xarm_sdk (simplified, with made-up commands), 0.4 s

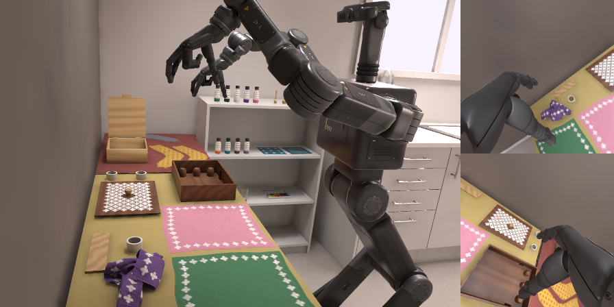R 439 -330 400, 0 0 -100, 100 0 0, 96, tips 15 -12 123, 23 106 124, 6 106 125, -10 40 67, -21 39 62. L 547 113 495, 0 0 -100, -100 0 0, 96, tips 15 12 123, 23 -106 124, 6 -106 125, -10 -40 66, -21 -39 60. Base. Camera 644 1087 587, -20 -94 -28, -98 19 7
right.set_servo_cartesian([439.1, -329.8, 399.5, 179.9, 0.2, 90.0])
right.set_gripper_position(850)
right.move_thumb(15.1, -12.3, 123.0)
right.move_index(23.3, 105.5, 124.3)
right.move_middle(6.1, 106.3, 125.3)
right.move_ring(-10.1, 40.1, 67.0)
right.move_little(-21.3, 38.6, 61.6)
left.set_servo_cartesian([546.6, 112.7, 494.9, 179.9, -0.2, -89.9])
left.set_gripper_position(850)
left.move_thumb(15.1, 12.3, 123.0)
left.move_index(23.2, -105.5, 124.3)
left.move_middle(6.2, -106.2, 125.3)
left.move_ring(-9.8, -40.2, 66.2)
left.move_little(-21.5, -38.8, 59.8)
base.move(0.0, 0.0, 0.0)

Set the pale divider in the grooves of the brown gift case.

right.set_servo_cartesian([437.6, -328.2, 401.2, 179.9, 0.0, 90.0])
right.move_thumb(14.9, -12.0, 123.1)
right.move_index(22.6, 105.6, 124.2)
right.move_middle(6.2, 106.3, 125.3)
right.move_ring(-10.2, 40.1, 66.3)
right.move_little(-21.5, 38.6, 59.7)
left.set_servo_cartesian([545.2, 115.3, 495.8, 179.9, -0.1, -89.9])
left.move_thumb(15.1, 12.0, 123.1)
left.move_index(22.6, -105.7, 124.2)
left.move_ring(-10.3, -40.0, 67.0)
left.move_little(-21.0, -39.2, 60.2)
base.move(56.9, -26.1, 1.7)
